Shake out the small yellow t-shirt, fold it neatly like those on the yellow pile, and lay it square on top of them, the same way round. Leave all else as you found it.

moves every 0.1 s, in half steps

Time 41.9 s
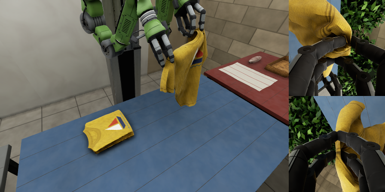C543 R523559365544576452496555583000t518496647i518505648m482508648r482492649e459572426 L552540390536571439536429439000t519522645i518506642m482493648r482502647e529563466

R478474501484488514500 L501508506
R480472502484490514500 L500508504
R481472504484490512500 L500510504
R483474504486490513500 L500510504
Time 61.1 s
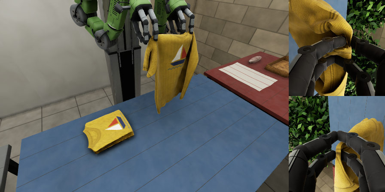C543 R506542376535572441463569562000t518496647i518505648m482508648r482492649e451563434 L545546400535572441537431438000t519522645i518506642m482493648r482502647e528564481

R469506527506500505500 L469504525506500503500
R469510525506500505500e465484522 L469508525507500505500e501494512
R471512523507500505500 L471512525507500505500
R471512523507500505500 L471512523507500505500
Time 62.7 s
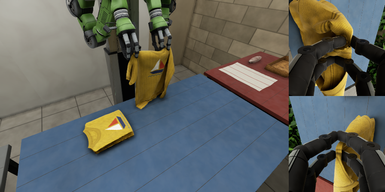C543 R488567390525587457456550575000t518496647i518505648m482508648r482492648e431568449 L527570415525587457544450425000t519522645i518506642m482493648r482502647e531565496

R510546483504500502500 L510548483504500502500
R512546479504500502500 L514546480504500502500
R515546474504500502500 L517544474
R520544468 L518544470504500500500
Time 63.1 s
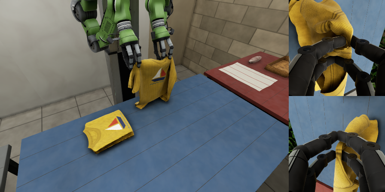C543 R491577384524588460455547576000t518496647i518505648m482508648r482492648e434574447 L530580410524588460545453424000t519522645i518506642m482493648r482502647e530571495

R522542464502500502500 L520542466
R522540462502500502500 L522540462502500502500
R523542460504500500500 L525540459502500502500
R525540457 L525540457502500502500i500531475
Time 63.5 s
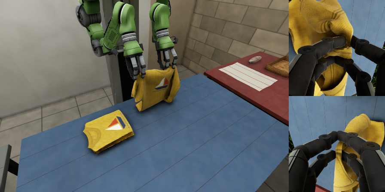C543 R496585377523589461454545577000t518496647i518505648m482508648r482492648e440579442 L534587402523589462545455423000t519522645i518506642m482493648r482502647e529575489

R527540455502500500500 L525540457
R527540455 L527540455500500500500
R527540455500500502500 L527538455502500500500
R527538455500500502500 L527538457
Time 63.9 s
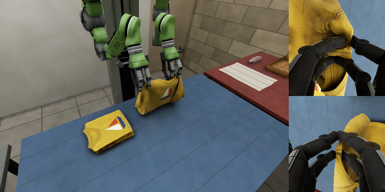C543 R503595366522590463454543578000t518496647i518505648m482508648r482492648e446582436 L541597391522590463546457422000t519522645i518506643m482493648r482502647e528577482

R527538455 L527540457
R525540459500500500500 L525540457500500500500
R523540460 L523540458
R522540462500500500500 L522540462
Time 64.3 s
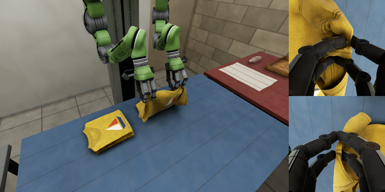C543 R508603356521591463454542578000t518496647i518505648m482508648r482492648e451584431 L546605381522591464546458422000t519522645i518506643m482493648r482502647e529579475

R522542464 L522540464
R522542464500500500500 L522542464500500502500
R520540464 L520542466
R520540464 L520540466
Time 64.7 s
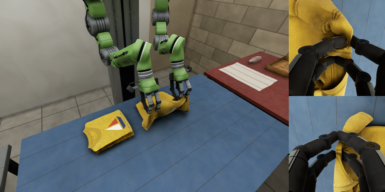C543 R513612348521591464454542578000t518496647i518505648m482508648r482492648e454585426 L551614373521591465547459422000t519522645i518506643m482493648r482502647e530580469

R520540466500500498500 L520540464
R522540466 L520540464
R520540466500500500500 L520538466
R520538466 L522538468500500500500
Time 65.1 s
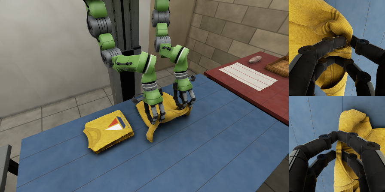C543 R518620340521591465454541579000t518496647i518505648m482508648r482492648e458585421 L556623365521591465547459422000t519522645i518506643m482493648r482502647e532580463

R520538468 L520538468
R520536468 L520538468
R520534468 L520536468
R518534468500500500500 L520534468
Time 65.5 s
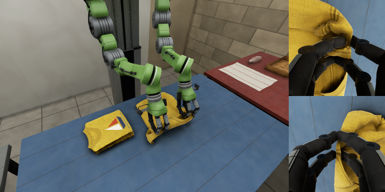C543 R522628332521591465454541579000t518496647i518505648m482508648r482492648e462584415 L560631358521591465547460421000t519522645i518506643m482493648r482502647e534579456

R518534470 L518532468
R520532470 L518532470
R520530470 L518530470
R518528470 L518528470
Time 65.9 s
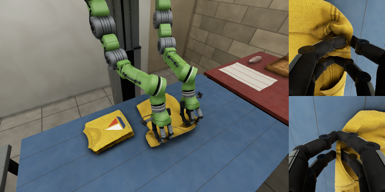C543 R527635325520591465454540579000t518496647i518505648m482508648r482492648e466581409 L565638351521591465547459421000t519522645i518506643m482493648r482502647e536577449

R517528472 L517528472
R517526472 L517528474
R515524472 L517524472
R515524472 L517522472
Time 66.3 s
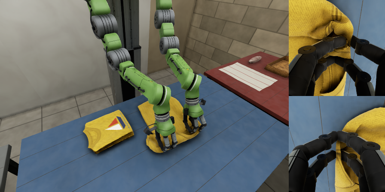C543 R530641319521591465454541579000t518496647i518505648m482508648r482492648e471578403 L568643344521591465547459421000t519522645i518506643m482493648r482502647e539573441

R515524474 L517522474
R515520476 L515522476
R515518476 L515520476
R515518478 L513520477
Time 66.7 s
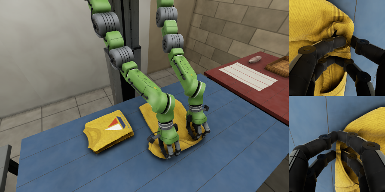C543 R534645313521591465454541579000t518496647i518505648m482508648r482492648e475573396 L572648338521591465547459421000t519522645i518506643m482493648r482502647e542567433

R512516481 L512518479
R507510489 L507510489
hold
hold
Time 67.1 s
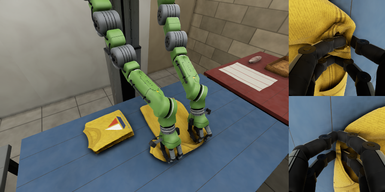C543 R535647310521591465454541579000t518496647i518505648m482508648r482492648e478569392 L573650336521591465547459421000t519522645i518506643m482493648r482502647e544562427

hold
hold
hold
R500502498 L500500500
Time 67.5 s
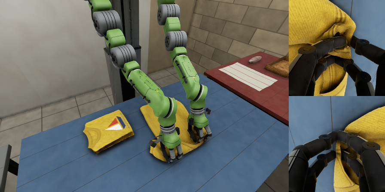C543 R535647310521591465454541579000t518496647i518505648m482508648r482492648e478569392 L573650336521591465547459422000t519522645i518506643m482493648r482502647e544562427

L500500500
R500500500
L500502502
hold
hold
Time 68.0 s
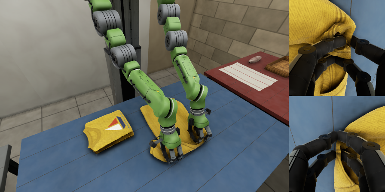C543 R535647310521591465454541579000t518496647i518505648m482508648r482492648e479568392 L573650335521591465547459422000t519522645i518506643m482493648r482502647e544561426

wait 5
Lm500544468
Rt500524483i500462471m500459471r500540471 Lt499477491i500525480m500540472r500465474
Rt500505494i500485488m500482488r500518488 Lt499488496i500502495m500517488r500488490
Rt500484499i500512497m500509497r500491497 Lt499500501i500476503m500490498r500516499
Rt500480501i500521500m500518499r500482499 Lt500504502i500469504m500481499r500523500
Rt500482502m500521500r500479500 Lt500507502i500468504
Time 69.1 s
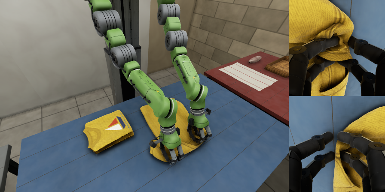C543 R535647310521591465454541579014t518483646i518513645m482514646r482486646e478568392 L573650335521591465547459421017t518522646i518489645m482487645r482513645e544561426

Rm500514501r500486501 Li500482502m500485501
Rm500505500r500496500 Lt500501500i500489501m500488501
Lm500490501
Rm500499500 Li500492502m500491502
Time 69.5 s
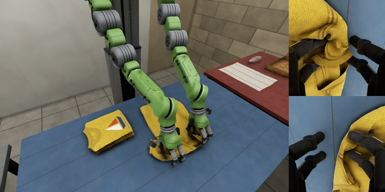C543 R535647310521591465454541579035t518474647i518525647m482527647r482474646e479568392 L574649335521591464547459422035t518526647i518475645m482476645r482525646e544561426

Lm500491502
hold
Li500493502m500491502
hold
Li500493502m500491503
Ri500501500 Lt500501500i500492502m500491503r500502500
R500492502t500499500i500502500m500501500r500499500 L497500508t500502500i500491502m500489502
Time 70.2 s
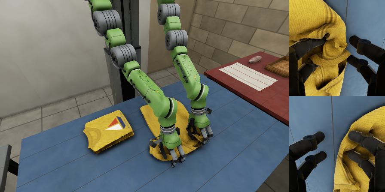C543 R535647310521591465454541579036t518474647i518526647m482526646r482474646e479568392 L574648335521591464547459422038t518527647i518473647m482474647r482526646e544561426

R500478502i500501500m500501500r500500501 L497482508t500501500i500492502m500490502r500501500
R500464500t500497500i500503500m500503500r500497500 L497464506t500503500i500491501m500489501r500503500
R500458502t500500499i500501500m500501500r500499500 L500450504t500501500i500499500m500496500r500502500
R500458502t500497500i500504500m500503500r500496500 L500448504500500500500t500503500i500502499m500502499r500504500
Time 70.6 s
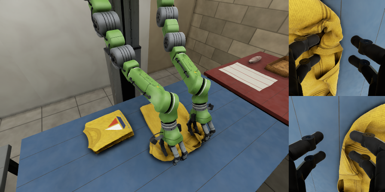C543 R535639310521591465454541579040t518472646i518528647m482528647r482472647e477570393 L573640336521591465547459421047t518529647i518465648m482464648r482529647e543564430

R500458502t500499500i500501500m500501500r500499500 L500450502502500500500i500504499m500505499
R498456500502500500500t500496500i500503500m500503500r500497500 L504452504504500502500t500503500i500502499
R496456502506500503500t500499500i500500499m500501500r500499500 L505452509506500503500t500501500i500501499
R492456503506500505500t500497500i500503500m500503500r500497500 L510452515506500503500t500502500i500499500m500500499r500502500
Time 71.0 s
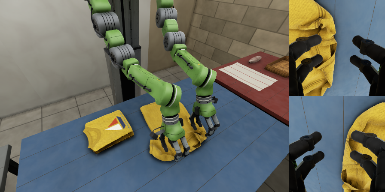C543 R535631310520592466453539579045t518469646i518530647m482530647r482470647e477569393 L574631336520592467547462420047t518531647i518468647m482468647r482531647e543564432

R485454504506500505500t500499500i500501500m500501500r500499500 L516448520506500505500t500501500i500500499r500501500
R481456508506500503500t500498500i500503500m500503500r500497500 L519450528506500505500t500502500i500498500m500498500r500502500
R477456509506500503500t500499500i500501500m500501500r500499500 L522452533506500503500t500501500i500499500m500499500r500501500
R471456509506500505500t500498500i500503500m500503500r500497500 L528454539508500503500t500502500i500498500m500498500r500502500
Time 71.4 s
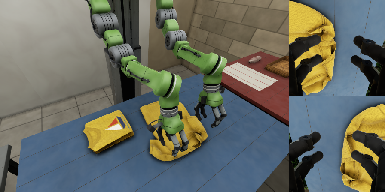C543 R531620312518594470452535581049t518468646i518532647m482532647r482468647e476569393 L579618343517594471548466419050t518533647i518467647m482467646r482533647e545563434

R467458510507500505500t500499500i500501500m500501500r500499500 L531454544508500503500t500501500i500499500m500499500r500501500
R462460512507500505500t500498500i500503500m500503500r500498500 L537458549506500505500t500502500i500498500m500498500r500502500
R456462513506500505500t500499500i500501500m500501500r500499500 L540460553506500505500t500501500i500499500m500499500r500501500
R454462513506500505500t500498500i500503500m500502500r500497500 L542464557506500503500t500502500i500498500m500498500r500503500
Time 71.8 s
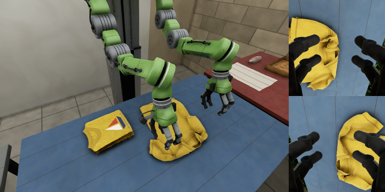C543 R522611314515596474451529582053t518466646i518534647m482534646r482466647e473568393 L587609353514596475549471418053t518535647i518466646m482465646r482534646e549563439

R452466515508500503500t500499500i500501500m500501500r500499500 L544468559508500503500t500501500i500499500m500499500r500501500
R450468514508500503500t500498500i500502500m500502500r500498500 L545472562508500503500t500502500i500498500m500498500r500502500
R450472514506500505500t500499500i500501500m500501500r500499500 L543474561506500503500t500501500i500499500m500499500r500501500
R452474515506500505500t500498500i500502500m500502500r500498500 L543480561506500503500t500502500i500498500m500498500r500502500e519504524
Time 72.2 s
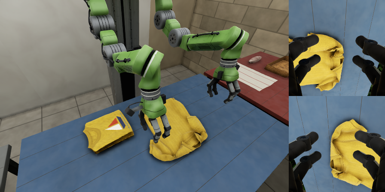C543 R512604317513597479451525583056t518464646i518536647m482536646r482464647e469568394 L597603366512597479549475416056t518536647i518464646m482464646r482536646e552563444

R452478515t500499500i500501500m500501500r500499500 L543484561506500503500t500501500i500499500m500499500r500501500e520508520
R454482515504500502500t500498500i500502500m500502500r500498500e490502503 L542486557504498502500t500501500i500498500m500498500r500502500e518502520
R456484513506500505500e486504500 L538490553504498502500t500501500
R469488509e490502497 L528494539504500502500
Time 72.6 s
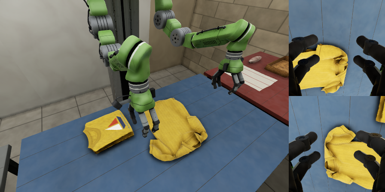C543 R502600320511598482450521584059t518462646i518537647m482537646r482463647e465569395 L605600378511598481550479416059t518538647i518463646m482462646r482537646e556563449

R485496504e496500498
Re500498498
L498500500
hold
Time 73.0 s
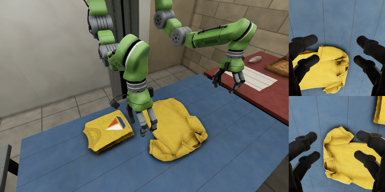C543 R501600320510598482450521584060t518462646i518538647m482537646r482462647e464569395 L606600379510598482550479416059t518538647i518462646m482462646r482538646e557563450

hold
hold
R498500504
hold
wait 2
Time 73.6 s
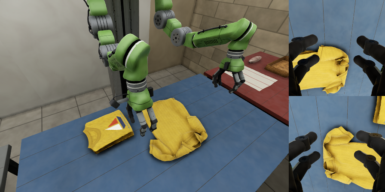C543 R501599320510598482450521584060t518462646i518538647m482537646r482462647e464569395 L606600379510598482550479416059t518538647i518462646m482462646r482538646e557563450

B504500500
B514500500
B526500500
B535500500
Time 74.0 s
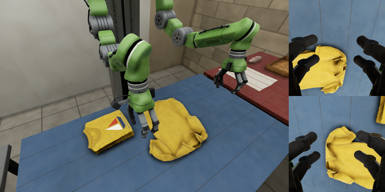C543 R503599317511598481450521584060t518462646i518538647m482537646r482462647e467569391 L608599375511598482550479416059t518538647i518462646m482462646r482538646e560563445

B538500500
B535500500
B527500500
B514500500
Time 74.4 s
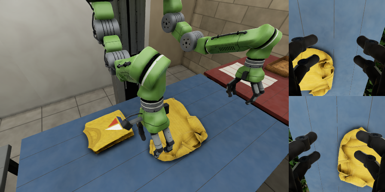C543 R512600303510598483450520584060t518462646i518538647m482537646r482462647e475569378 L617601361510598483550480416059t518538647i518462646m482462646r482538646e567563432

hold
hold
hold
hold
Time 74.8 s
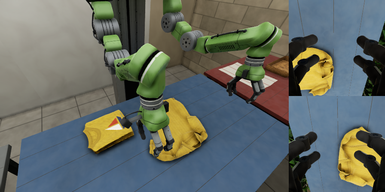C543 R511599303511598482450521584060t518462646i518538647m482537646r482462647e475569378 L616599362510598482550479416059t518538647i518462646m482462646r482538646e568563432

hold
hold
hold
hold
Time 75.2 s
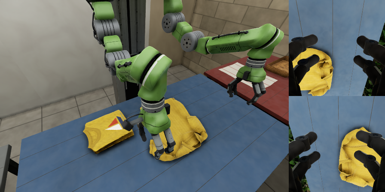C543 R512600302510598482450521584060t518462646i518538647m482537646r482462647e475569377 L617600361510598482550480416059t518538647i518462646m482462646r482538646e568563432

hold
hold
R500508500 L500508500
R500518500e500516500 L500518500e500516500
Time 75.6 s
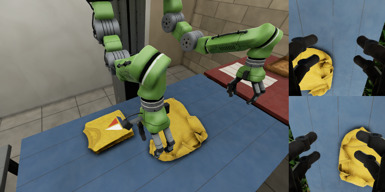C543 R512600302510598482450521584060t518462646i518538647m482537646r482462647e475569377 L617600361510598482550479416059t518538647i518462646m482462646r482538646e568563432

R500532502e500532500 L500532502e500532500
R498546504e500544500 L498546502e500544500
R500552502e500546502 L498552502e500546500
R500550502e500546500 L500550502e500546500
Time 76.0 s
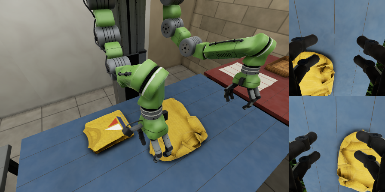C543 R512609302510598482450521584060t518462646i518538647m482537646r482462647e475578378 L617609361510598482550479416059t518538647i518462646m482462646r482538646e568572432

R498544502e500544500 L500544502e500544500
R498542502e500542500 L500542502e500542500
R498542502e500540500 L498542502e500540500
R500540502e500540498 L498538502e500540500
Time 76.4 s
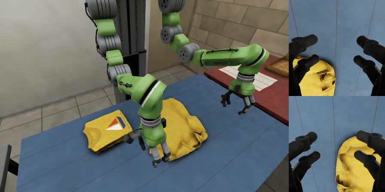C543 R512618302510598482450521584060t518462646i518538647m482537646r482462647e475587378 L617619361510598482550479416059t518538647i518462646m482462646r482538646e568581432

R500528502e502536496 L498528502e502536498
R500512502 L500512502
hold
hold
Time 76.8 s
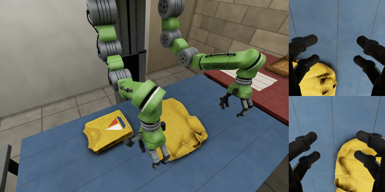C543 R512622302510598482450521584060t518462646i518538647m482537646r482462647e475592377 L617622361510598482550479416059t518538647i518462646m482462646r482538646e568585432

R498502502
hold
L496502502500498500500
R504504504 L482502500500490502500
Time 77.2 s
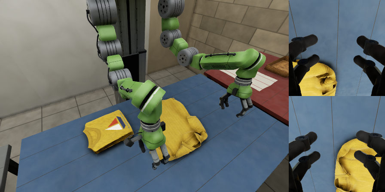C543 R512622302510598482450521584060t518462646i518538647m482537646r482462647e475592377 L617622361510598482550479416059t518538647i518462646m482462646r482538646e568585432

R509504509t500501500i500498500m500498500r500502500 L470502501500482502500t500499500i500502500m500501500r500498500
R511504509i500499500m500500501r500501500 L462502502502478504500i500501500r500499500
R511504509502500500500i500498500m500499500r500502500 L458502501502476504500
R511506509i500500501r500500499 L456504499502474504500
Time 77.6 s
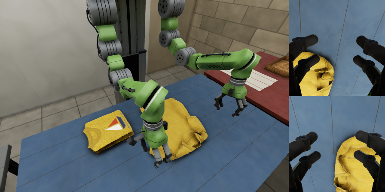C543 R514623304510598483450520584058t518463646i518537647m482537647r482463647e476592378 L609622361510598484563481425058t518537647i518463646m482463646r482537646e564586433

R513506512t500501500i500498500m500498500r500502500 L456506499502472504500i500501500m500501500r500499500
R515506512i500500499m500499500r500500501 L454506499501470506500t500495499i500507499m500506499r500493499
R515506512500500502500i500498499m500499500r500501500 L454508501501468506500t500498500i500501500m500502500r500499500
R515506514502500502500i500501500 L454508501501468506500t500496500i500505500m500505500r500495500
